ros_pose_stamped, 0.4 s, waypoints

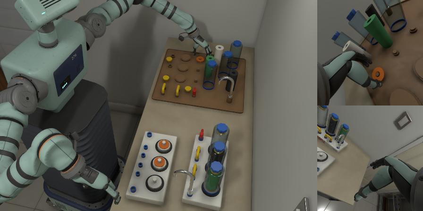R 471 -403 1128, 0 0 -100, 100 0 0, 81, tips 13 -10 103, 18 89 104, 3 90 105. L 474 594 863, 0 0 -100, -100 0 0, 55, tips 12 -6 105, 18 -73 105, 3 -73 105. Base. Camera 764 -700 1906, -26 62 -74, 93 38 0
right_pose: {position: {x: 0.4705, y: -0.4028, z: 1.1276}, orientation: {x: -0.707, y: -0.707, z: 0.001, w: 0.001}}
right_gripper: {position: 0.0806}
right_thumb: {thumb_x: 0.0126, thumb_y: -0.0103, thumb_z: 0.1033}
right_index: {index_x: 0.0178, index_y: 0.0890, index_z: 0.1043}
right_middle: {middle_x: 0.0034, middle_y: 0.0896, middle_z: 0.1053}
left_pose: {position: {x: 0.4743, y: 0.5942, z: 0.8630}, orientation: {x: 0.706, y: -0.709, z: 0.000, w: 0.002}}
left_gripper: {position: 0.0546}
left_thumb: {thumb_x: 0.0123, thumb_y: -0.0058, thumb_z: 0.1048}
left_index: {index_x: 0.0180, index_y: -0.0730, index_z: 0.1054}
left_middle: {middle_x: 0.0030, middle_y: -0.0731, middle_z: 0.1050}
base: {forward: 0.0000, left: 0.0000, turn_left: 0.000}

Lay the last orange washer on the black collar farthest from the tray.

right_pose: {position: {x: 0.4707, y: -0.4025, z: 1.1277}, orientation: {x: -0.707, y: -0.707, z: 0.000, w: 0.001}}
left_pose: {position: {x: 0.4735, y: 0.5937, z: 0.8395}, orientation: {x: 0.706, y: -0.709, z: 0.000, w: 0.002}}
left_gripper: {position: 0.0548}
left_thumb: {thumb_x: 0.0124, thumb_y: -0.0060, thumb_z: 0.1048}
left_index: {index_x: 0.0179, index_y: -0.0732, index_z: 0.1054}
left_middle: {middle_x: 0.0031, middle_y: -0.0726, middle_z: 0.1050}
base: {forward: -0.0001, left: -0.0001, turn_left: 0.000}
